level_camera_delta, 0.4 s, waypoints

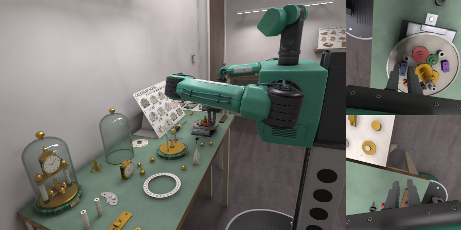R 334 427 1455, 0 100 0, 100 0 -1, 16. L 206 476 1148, 1 100 -1, -90 1 43, 16. Base. Camera 1383, -2 34 94, 100 7 0

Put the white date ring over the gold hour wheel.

R500500500500500500500 L499470487500500500513 B500500500
